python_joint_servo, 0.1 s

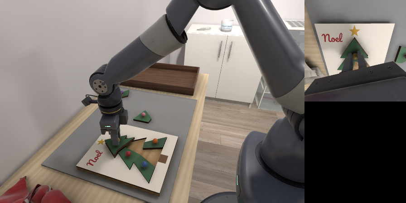R joints -11 50 77 0 53 -10, 560 102 58, 0 0 -100, 37 -93 0, 16. Torso joints 474. Base. Camera 259 456 511, 35 -75 -56, -91 -41 -2
arm.servo_j([-0.198, 0.866, 1.350, 0.005, 0.921, -0.178])
arm.gripper.move(0.016)
torso.move(0.474)
base.move(0.000, 0.000, 0.000)

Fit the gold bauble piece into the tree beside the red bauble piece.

arm.servo_j([-0.201, 0.870, 1.354, -0.004, 0.909, -0.170])
arm.gripper.move(0.013)
